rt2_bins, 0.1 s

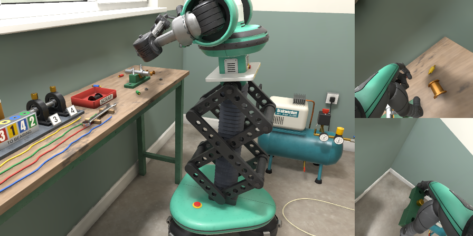R 385 -491 932, -1 0 -100, 1 -100 0, 96, tips 15 -9 123, 21 113 120, 5 111 125, -12 103 122, -29 104 103. L 484 -164 896, 0 0 -100, -100 0 0, 30, tips 16 -16 107, 16 -79 108, 6 -44 74, -10 -40 66, -21 -39 59. Base. Camera -218 1233 1227, 32 -86 -40, -94 -35 1

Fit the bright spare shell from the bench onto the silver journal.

0 128 128 128 128 128 128 15 128 128 128 128 128 128 128 128 128 128 128 128 128 128 128 127 120 116 128 128 128 174 128 128 128 128 128 128 128 128 128 128 128 128 128 128 128 128 128 128
